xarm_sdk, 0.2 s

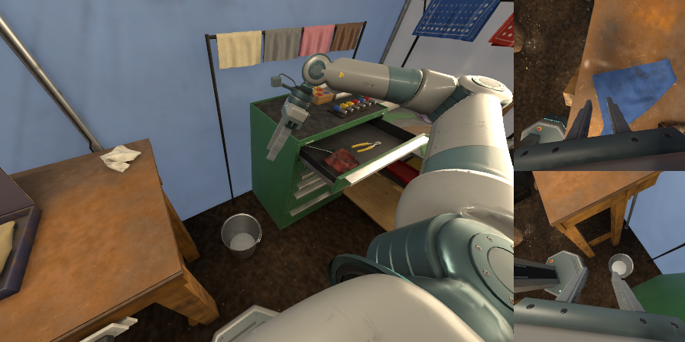R 502 -313 215, 6 43 -90, 82 -53 -20, 60. L 434 858 132, -1 7 -100, 92 38 2, 35. Base. Head -30 45. Camera 124 -40 587, 61 -35 -71, -50 -87 0
right.set_servo_cartesian([501.8, -313.4, 215.0, -167.6, -22.7, 52.3])
right.set_gripper_position(398)
left.set_servo_cartesian([434.0, 858.1, 131.9, 178.8, -4.0, 112.5])
left.set_gripper_position(232)
base.move(0.0, 0.0, 0.0)
head.move(-30.0, 44.9)

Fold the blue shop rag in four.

right.set_servo_cartesian([513.3, -240.1, 218.0, -168.7, -31.2, 61.1])
left.set_servo_cartesian([430.0, 870.3, 123.3, 179.3, -3.7, 114.0])
base.move(0.0, -0.1, 0.0)
head.move(-29.9, 44.9)
